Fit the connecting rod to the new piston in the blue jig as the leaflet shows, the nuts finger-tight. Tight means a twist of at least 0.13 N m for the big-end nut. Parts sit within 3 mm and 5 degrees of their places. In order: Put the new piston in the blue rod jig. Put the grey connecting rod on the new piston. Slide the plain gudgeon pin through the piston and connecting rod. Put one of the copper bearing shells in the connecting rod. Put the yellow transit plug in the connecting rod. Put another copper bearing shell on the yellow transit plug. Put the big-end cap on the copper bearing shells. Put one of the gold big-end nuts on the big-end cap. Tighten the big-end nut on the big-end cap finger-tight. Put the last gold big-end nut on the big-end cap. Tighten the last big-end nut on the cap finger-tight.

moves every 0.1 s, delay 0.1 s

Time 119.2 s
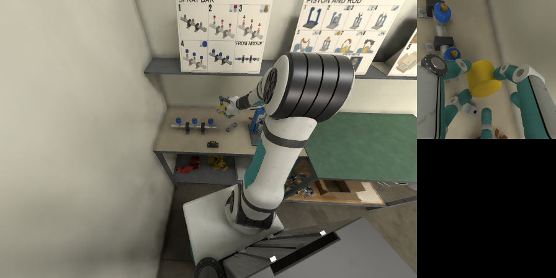C553 R529638413461567563590515540080t500452647i529490648m528539646r472539647l471491648e538530296

R538493476494528520500
R538494477495528521500
R538495479496528521500
R538496480496528521500
R538496482497528522500
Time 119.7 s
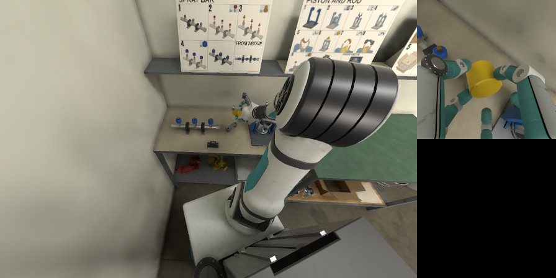C553 R550635401472560575585552489080t500452647i529490648m528539646r472539647l471491647e538528285

R539495484498528522500
R541496486499528522500
R543496488500528523500
R546496491501527523500
R548496496501527522500
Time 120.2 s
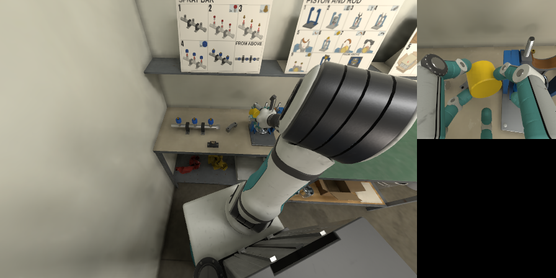C553 R573632394489553584540580454080t500452647i529490648m528539646r472539647l471491647e538528282

R550497507502525521500
R547497515503522518500
R530499512502514510500
R511499505501505503500
hold
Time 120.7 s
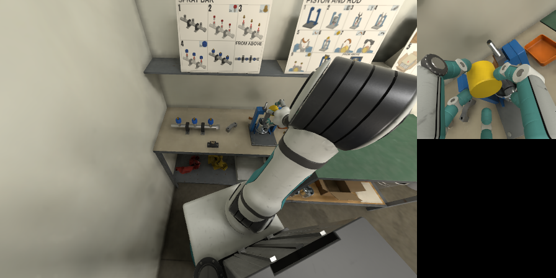C553 R594632397504550587497587451080t500452647i529490648m528539646r472539647l471491647e544529288

hold
hold
R499499500
R498499500
R498500500
